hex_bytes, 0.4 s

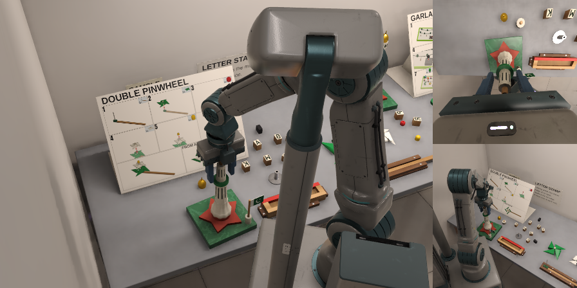R 4 920 841, 0 100 0, 88 0 47, 50. Camera 1116, -1 70 72, 100 1 0

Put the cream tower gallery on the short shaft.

86883D53D7FD80280E8BE
